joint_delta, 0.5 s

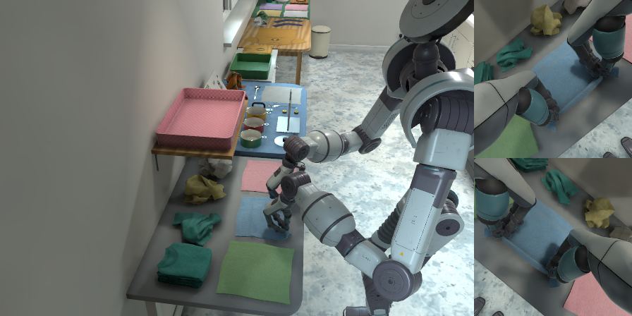R joints 23 26 -36 119 18 -91 34, 471 -65 775, -32 -1 -95, 93 18 -31, 0, tips 20 49 154, 30 63 155, 6 64 154. L joints 23 30 -37 120 21 -89 37, 466 92 774, -32 0 -95, -93 16 32, 0, tips 21 -47 154, 30 -61 155, 4 -61 155. Torso joints 535. Base. Camera 456 1285 1892, 13 -82 -56, -99 -15 -1

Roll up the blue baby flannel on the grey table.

R530483510456553458486500t506535485i498477489m501491496 L534488503456559464489500t504466485i498522490m502510495 B500500500
